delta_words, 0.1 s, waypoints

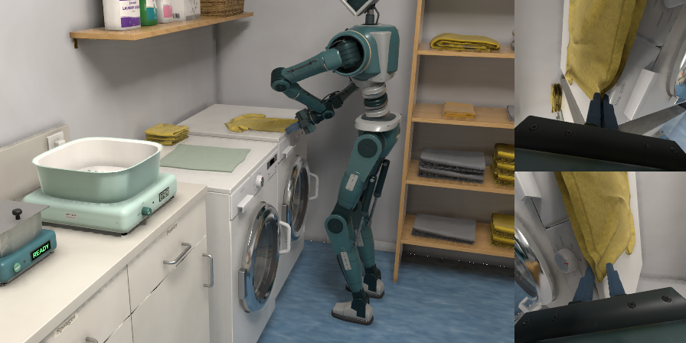R 210 688 2811, -83 51 25, -48 -86 16, 22. L 146 691 2616, -83 50 23, 48 87 -15, 3. Base. Camera 703, 0 32 95, 100 0 0

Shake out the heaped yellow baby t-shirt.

R right 16 up 10 near 5 tipaway 0 L right 0 tipaway 0 close 3 B500500500
